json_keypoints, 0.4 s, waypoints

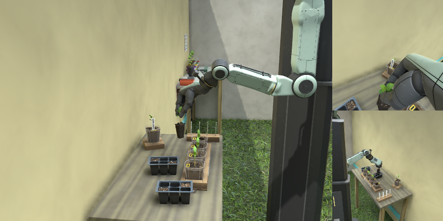R 281 -444 240, 41 -23 -88, -51 -86 -1, 0, tips 19 44 148, 22 68 150, 8 53 84, -13 49 75. Base. Camera 1457 215 633, -82 -51 -27, -52 85 -3
{"arm": {"points": [232.4, -416.3, 346.2, 286.1, -435.5, 240.2, 275.9, -452.6, 240.0], "thumb": [19.2, 43.7, 148.2], "index": [21.7, 68.1, 150.0], "middle": [8.1, 52.7, 83.7], "ring": [-13.3, 49.5, 74.9]}, "base": [0.0, 0.0, 0.000]}

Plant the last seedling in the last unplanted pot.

{"arm": {"points": [161.6, -445.8, 349.9, 219.1, -440.8, 244.2, 217.1, -461.2, 244.2], "thumb": [19.5, 45.8, 147.6], "index": [21.7, 65.5, 149.1], "middle": [8.1, 52.7, 83.5], "ring": [-13.2, 49.5, 74.8]}}
